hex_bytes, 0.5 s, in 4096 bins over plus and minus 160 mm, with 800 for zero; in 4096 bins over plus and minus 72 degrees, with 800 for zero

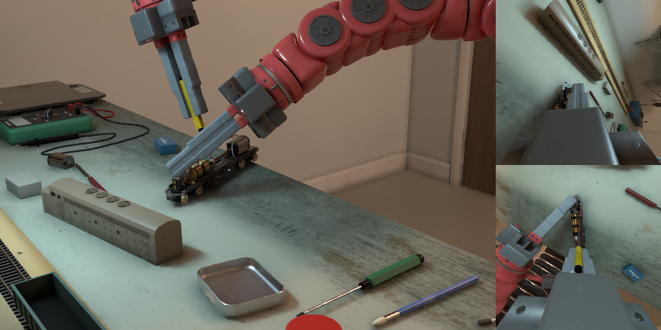R -77 191 802, 29 95 -15, -75 32 57, 10. L -90 241 711, -78 57 -27, -61 -78 11, 0. Camera 1140, -1 32 95, 100 3 0

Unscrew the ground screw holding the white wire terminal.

8007F381D7FB7FC726FE3800800800800800800FFF
